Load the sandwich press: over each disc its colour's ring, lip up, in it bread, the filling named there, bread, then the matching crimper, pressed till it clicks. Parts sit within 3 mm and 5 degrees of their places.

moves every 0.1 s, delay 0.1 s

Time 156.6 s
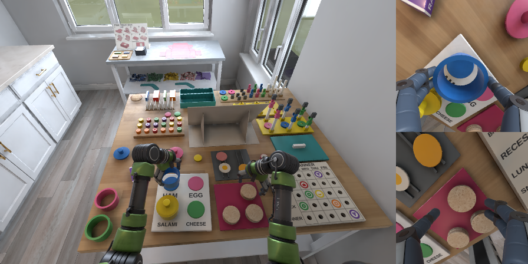C545 R556685352500600500585500448082t500450646i512549647m488549647e555657263 L464684365501600501570498571086t500552646i512449647m488448647e443654269

L499505499
L499510499t500496500i500503500m500502500
L499516499t500497500
L499519499i500502500
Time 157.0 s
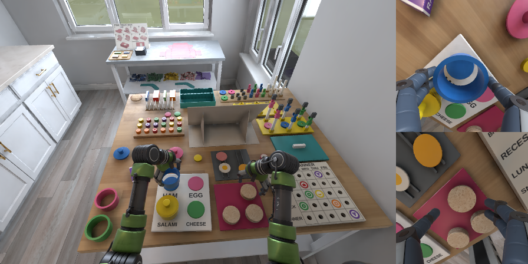C545 R556685352500600500585500448082t500450646i512549647m488549647e554657263 L464685365502600501570498571086t500552645i512449646m488448647e443655269

L499518499t500498500m500502500
L499513499
L500507499m500501500
Lt500498500i500501500
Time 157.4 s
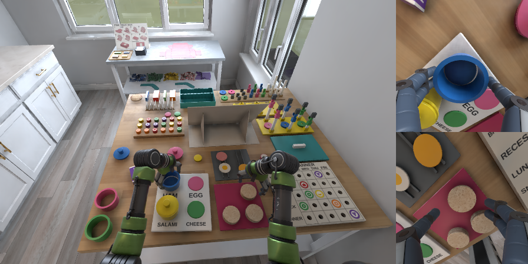C545 R556685352500600500585500448082t500450646i512549647m488549647e555657263 L464692365502600501570498571087t500553645i512449646m488448646e443655267

Lt500499500
L499500499t500501500i500499500m500499500
Lt500502500i500498500m500498500
Lt500504500i500496500m500496500
Lt500505500i500495500m500495500
Lt500507500i500493500m500494500
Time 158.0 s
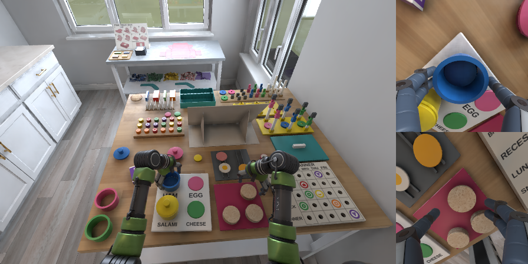C545 R556685352500600500585500448082t500450646i512549647m488549647e555657263 L464693365502600501570498571091t500555645i512447646m488446646e443655267

hold
hold
hold
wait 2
R500505499 L500493499t500499500i500501500m500501500
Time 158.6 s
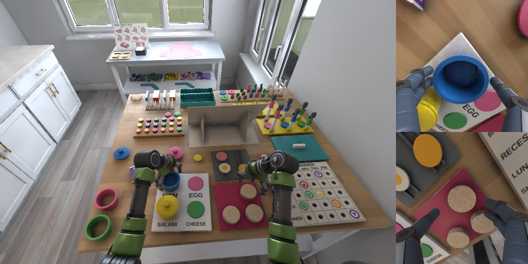C545 R556685352500600500585500448082t500450646i512549647m488549647e555657263 L464693365502600501570498571104t500561645i512440646m488440647e443655267

R500512500 L498487500
R501521501 L489480506500497500500
R501526501 L477479513500493500500t500495500i500505500m500504500
R500525500 L464484522500489500500t500487500i500513500m500512500
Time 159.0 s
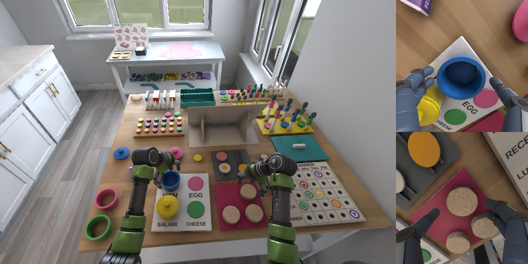C545 R556691353500600500585500448082t500450646i512549647m488549647e554658262 L462688366502600501569498573102t500560645i512441646m488441646e443655268

R500519500t500503500i500496500m500496500 L454491527499486500500t500487500i500513500m500512500
R499511499t500511500i500489500m500488500 L449495531499485501500t500487500i500513500m500512500
R500504499t500511500i500489500m500488500 L446497532500484501500t500487500i500513500m500512500
Rt500511500i500488500m500488500 L446499532500484501500t500487500i500512500m500512500
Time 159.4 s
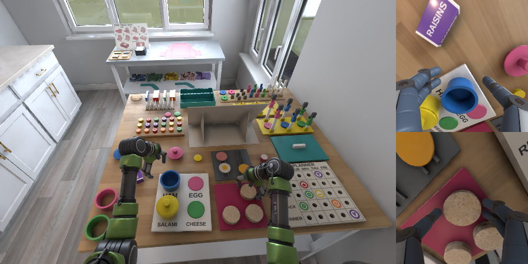C545 R556697353500600500585500448070t500456646i512543647m488543647e554658260 L445685376501600500555499583073t500545645i512456646m488455646e439652277

Rt500501500i500500499m500499500 L446499532500483500500t500488500i500512500m500512500
Rt500504499i500499499m500498499 L446499532500483501500t500498500i500502500m500502500
Rt500505499i500498499m500497499 L446499532500484501500t500495500i500504500m500504500
Rt500506499i500496500m500495500 L446499532500484501500t500500501i500500501m500501500
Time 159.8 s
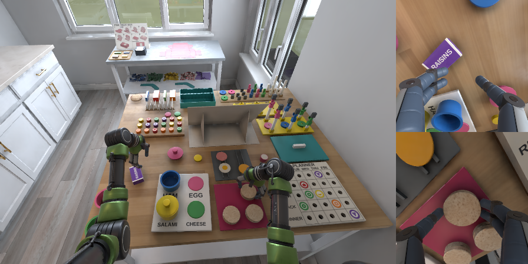C545 R556697353500600500585500448066t500458646i512541646m488541646e554658260 L426685389501600500536500593052t500534645i512466646m488465647e433646287

Ri500495500 L446498532501484501500t500496500i500503500m500503500
Rm500494500 L447498532501484501500t500498500i500503500m500503500
L448499531501484501500t500497500m500502500
L452500529500485501500t500494499i500504499m500504499
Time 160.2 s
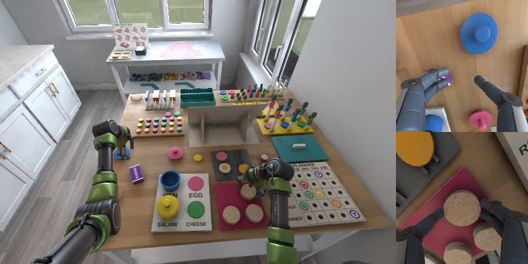C545 R556697353500600500585500448063t500459645i512540646m488540647e554658260 L406685401500600500517500599046t500531645i512469647m488468647e426637298

L457501526500486501500t500501500i500501500m500502500
L468501519501490501500t500502500
L479502512501494501500
L490501505501497500500
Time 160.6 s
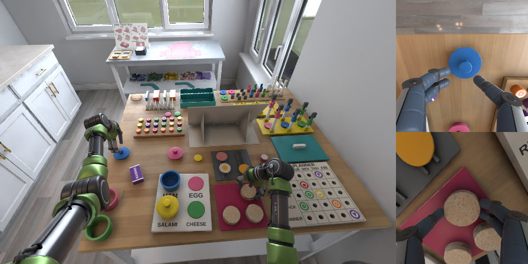C545 R556697353500600500585500448062t500459645i512539646m488539647e554658260 L392686410500600500502500600043t500530645i512470646m488470646e418624309

Rt500506500i500496500
hold
hold
hold
hold
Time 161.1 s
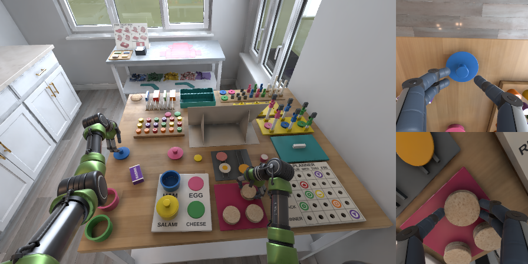C545 R556697353500600500585500448061t500461645i512539647m488539647e554658260 L390686411500600500500500600044t500531645i512470647m488470647e417621311

hold
L502499498
hold
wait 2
R500494499i500495499m500494499
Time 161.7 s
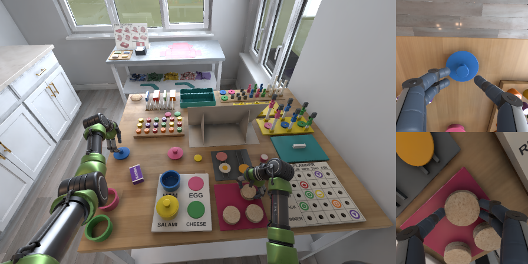C545 R556697353500600500585500448060t500461645i512538647m488538647e554658260 L390686411500600500500500600044t500531645i512470647m488470647e417621311

R499487499
R493475500
R484467501500498500500 L500498498
R469468503500496501500
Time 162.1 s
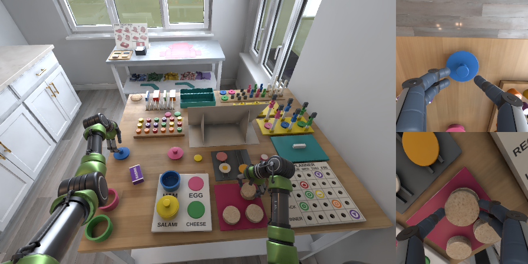C545 R555692353500600500585500448059t500461645i512537646m488537646e554658260 L390686411500600500500500600044t500531645i512470647m488470647e417621311

R456475504500493501500
R447483505500492500500
R442489506500491500500
R440493506500491501500
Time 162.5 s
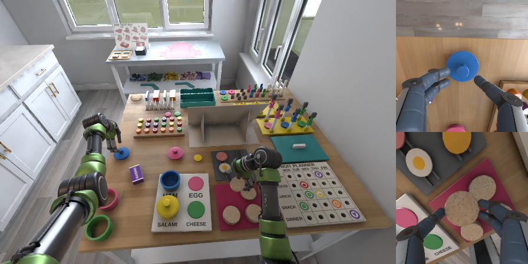C545 R539683355501600500589499455058t500461645i512537646m488537646e552657265 L390686411500600500500500600044t500531645i512470647m488470647e417621311

R439495506500491501500
R440496506500491501500
R440496506500491501500
R439496506500491501500
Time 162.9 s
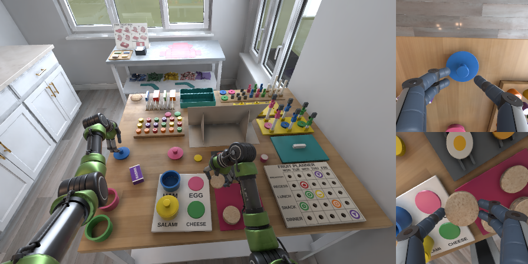C545 R516681357500600500594500466058t500461645i512537646m488536646e547655270 L390686411500600500500500600044t500531645i512470647m488470647e417621311

R439496506500491501500
R439496506500491501500
R440496505501492501500
R440496505501492501500t500506499
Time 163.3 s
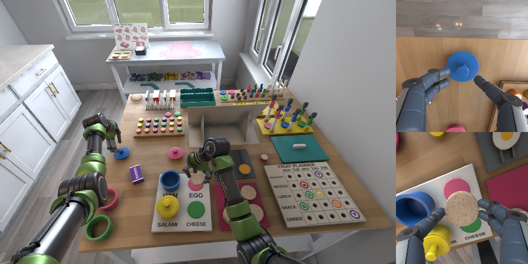C545 R494680360500600499597500477058t500461645i512537646m488536646e540652278 L390686411500600500500500600044t500531645i512470647m488470647e417621311

R441496505500491501500
R444496506500492501500
R450496505500493501500
R463497503501495501500
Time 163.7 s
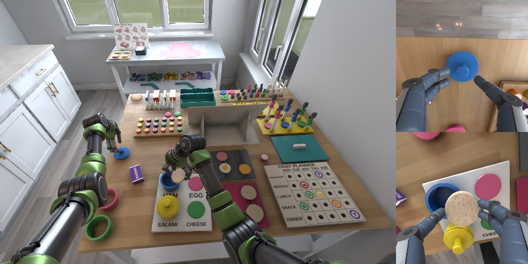C545 R472679362500600499599500487057t500462645i512537646m488536646e530647285 L390686411500600500500500600044t500531645i512470647m488470647e417621311

R477497501501496501500
R489498500
hold
hold
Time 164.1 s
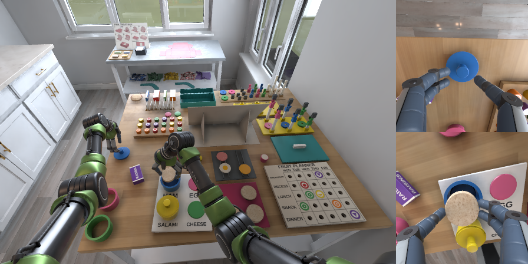C545 R464679363499600500600501491057t500462645i512537646m488536646e525643289 L390686411500600500500500600044t500531645i512470647m488470647e418621311

hold
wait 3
R503499499
hold
hold
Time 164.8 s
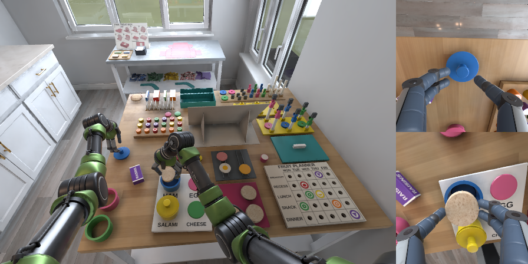C545 R464679363499600500600501491057t500462645i512537646m488536646e525643289 L390686411500600500500500600044t500531645i512470647m488470647e417621311

hold
hold
R501503499
R501508500
R502514500
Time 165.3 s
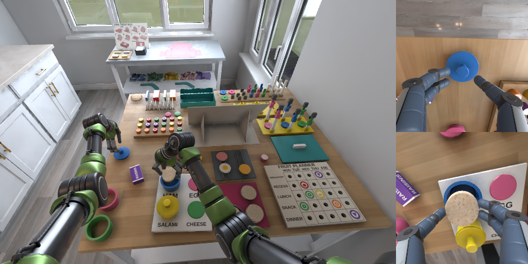C545 R464679363499600500600501491057t500462645i512537646m488536646e525643289 L390686411500600500500500600044t500531645i512470647m488470647e417621311

R502517501
R502516500500500500500
R502512499
R501506499
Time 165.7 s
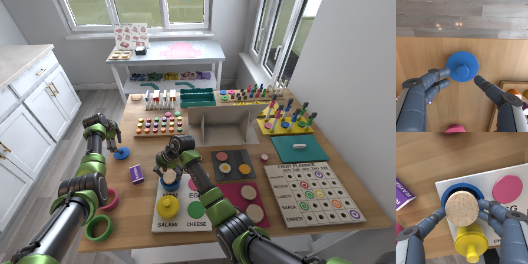C545 R464685364499600500600501491057t500462645i512537646m488536646e525644288 L390686411500600500500500600044t500531645i512470647m488470647e417621311

Rt500503500i500497500m500497500
Rt500501500i500499500m500499500
R501499499t500499500i500501500m500501500
Rt500498500i500502500m500502500
Rt500497500i500504500m500504500
Rt500496500i500505500m500505500
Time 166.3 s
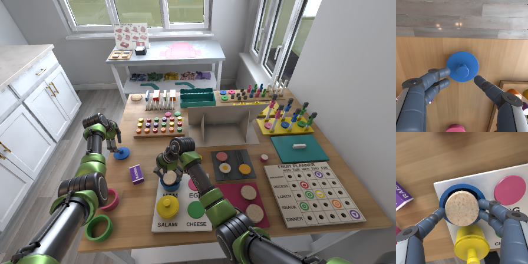C545 R464686364499600500600501492060t500461645i512538646m488538646e526644288 L390686411500600500500500600044t500531645i512470647m488470647e417621311

Rt500489500i500512500m500512500
Rt500486500i500514500m500514500
hold
Rt500494500
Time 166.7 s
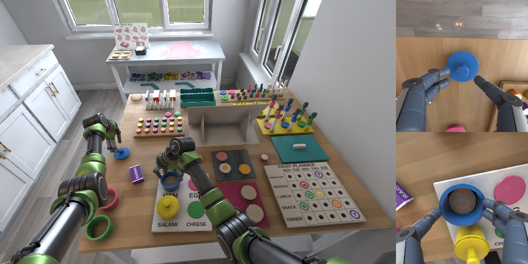C545 R464686364499600500600501492080t500451645i512549646m488548647e526644288 L390686411500600500500500600044t500531645i512470647m488470647e417621311

Ri500502500m500502500
hold
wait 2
R503494500t500501500i500499500m500499500
R506489502
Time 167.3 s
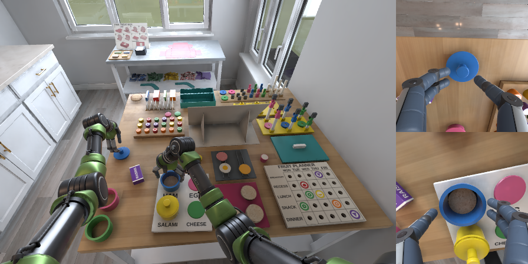C545 R464686364499600500600501492092t500445645i512554646m488554646e526644288 L390686411500600500500500600044t500531645i512470647m488470647e417621311

R518486510
R531488518t500505500i500495500m500495500
R543491525t500506500i500489500m500489500
R549495529t500506500i500494500m500494500
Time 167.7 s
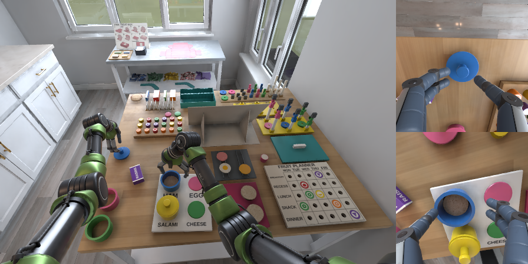C545 R472682369499600500600501491086t500448645i512551646m488551646e527643290 L390686411500600500500500600044t500531645i512470647m488470647e418621311

R553497531t500506500i500494500m500495500
R554499531500500499500t500501500i500499500m500499500
R554499532t500504500i500496500m500496500
R554499532i500498500m500498500
